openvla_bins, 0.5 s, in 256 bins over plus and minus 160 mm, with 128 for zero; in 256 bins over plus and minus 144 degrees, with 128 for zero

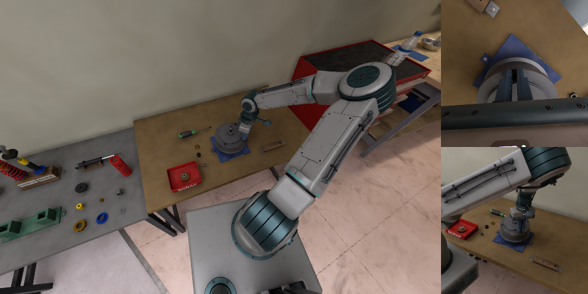R 122 -52 859, -1 57 82, -40 75 -52, 7. Base. Head -12 55. Camera 797, 0 -57 -82

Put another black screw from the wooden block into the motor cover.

127 126 126 128 128 128 1 128 128 128 128 128
